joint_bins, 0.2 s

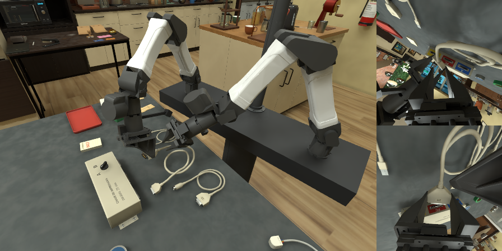R joints 16 34 94 34 76 31, 462 -120 81, 22 32 -92, 18 91 36, 53. L joints 47 28 118 -24 100 46, 411 -87 104, 69 -50 -53, 18 82 -54, 28. Camera 740 323 582, -58 -55 -60, -70 72 2

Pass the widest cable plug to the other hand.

128 128 128 128 128 128 146 129 139 122 121 129 129 96
